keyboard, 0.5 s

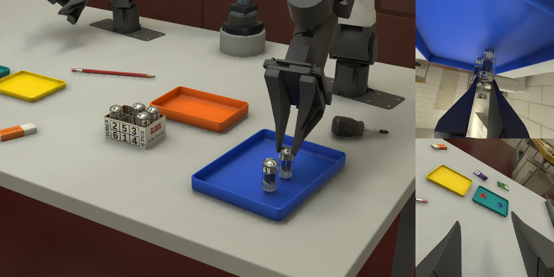R -339 389 1447, -44 35 -83, -79 -58 18, 75. L 116 448 879, -31 64 -70, 91 0 -41, 21. Camera 506, 0 45 90, 100 0 0

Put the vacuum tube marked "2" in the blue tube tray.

L> f1 z16
